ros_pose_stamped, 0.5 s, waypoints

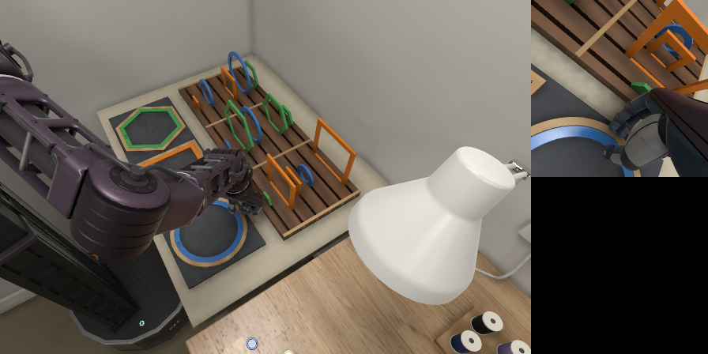R 306 -400 894, -40 14 -90, 86 -29 -43, 16, tips 13 25 104, 20 54 105, 6 54 105, -8 33 53, -18 33 48. Base. Camera 78 -711 1567, 42 40 -82, 68 -73 -1
pose: {position: {x: 0.3065, y: -0.3999, z: 0.8945}, orientation: {x: -0.794, y: -0.567, z: 0.128, w: 0.177}}
gripper: {position: 0.0156}
thumb: {thumb_x: 0.0127, thumb_y: 0.0255, thumb_z: 0.1043}
index: {index_x: 0.0198, index_y: 0.0535, index_z: 0.1055}
middle: {middle_x: 0.0056, middle_y: 0.0537, middle_z: 0.1052}
ring: {ring_x: -0.0085, ring_y: 0.0331, ring_z: 0.0533}
little: {little_x: -0.0185, little_y: 0.0332, little_z: 0.0483}
base: {forward: 0.0000, left: 0.0000, turn_left: 0.000}

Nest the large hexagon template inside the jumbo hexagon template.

pose: {position: {x: 0.2995, y: -0.3983, z: 0.8945}, orientation: {x: -0.795, y: -0.568, z: 0.125, w: 0.176}}
gripper: {position: 0.0166}
thumb: {thumb_x: 0.0126, thumb_y: 0.0257, thumb_z: 0.1043}
index: {index_x: 0.0198, index_y: 0.0533, index_z: 0.1055}
middle: {middle_x: 0.0056, middle_y: 0.0541, middle_z: 0.1055}
ring: {ring_x: -0.0086, ring_y: 0.0335, ring_z: 0.0549}
little: {little_x: -0.0183, little_y: 0.0328, little_z: 0.0484}
base: {forward: 0.0002, left: 0.0001, turn_left: 0.000}
